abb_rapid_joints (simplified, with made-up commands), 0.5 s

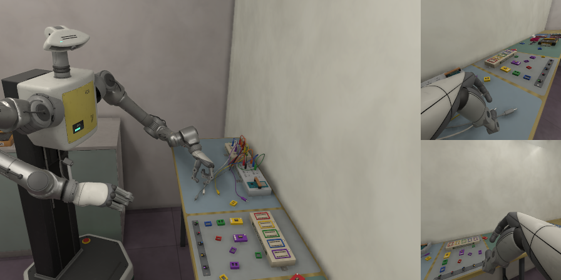R joints 26 115 -50 113 -118 -15 -99, 537 -419 280, 43 60 -67, 90 -22 38, 8, tips 17 33 122, 19 68 124, 7 46 80, -11 44 71. L joints 28 35 -38 112 32 -63 60, 634 98 56, -4 -47 -88, -100 8 0, 9, tips 17 -33 122, 18 -69 124, 7 -47 80, -11 -43 71. Torso joints 747. Base. Camera 967 -1196 901, -21 88 -42, 97 25 5
T_ROB_R: MoveAbsJ [26.2,114.5,-50.4,113.0,-118.3,-14.9,-98.7], v10, fine, tool0;
T_ROB_R: g_MoveTo 8.3;
T_ROB_R: Set_thumb [16.8,32.9,122.0];
T_ROB_R: Set_index [18.5,68.3,123.9];
T_ROB_R: Set_middle [7.1,46.5,79.5];
T_ROB_R: Set_ring [-11.1,43.8,70.9];
T_ROB_L: MoveAbsJ [27.6,34.5,-38.1,111.6,32.3,-63.1,60.3], v10, fine, tool0;
T_ROB_L: g_MoveTo 9.0;
T_ROB_L: Set_thumb [16.7,-32.6,122.1];
T_ROB_L: Set_index [18.4,-68.7,123.9];
T_ROB_L: Set_middle [6.8,-47.0,80.3];
T_ROB_L: Set_ring [-10.8,-43.4,71.2];
Set_torso [747.4];
Set_base [0.0,0.0,0.0];

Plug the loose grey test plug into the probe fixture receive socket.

T_ROB_R: MoveAbsJ [26.2,114.5,-50.5,113.0,-118.3,-15.0,-98.8], v10, fine, tool0;
T_ROB_R: g_MoveTo 8.0;
T_ROB_R: Set_thumb [17.2,33.1,122.8];
T_ROB_R: Set_middle [7.1,46.5,79.7];
T_ROB_R: Set_ring [-11.1,43.9,70.7];
T_ROB_L: MoveAbsJ [26.1,33.2,-38.8,109.2,31.3,-60.1,59.4], v50, fine, tool0;
T_ROB_L: g_MoveTo 9.5;
T_ROB_L: Set_thumb [17.4,-33.1,122.2];
T_ROB_L: Set_index [18.0,-68.3,124.2];
T_ROB_L: Set_middle [6.8,-47.1,80.5];
T_ROB_L: Set_ring [-10.8,-44.0,71.1];
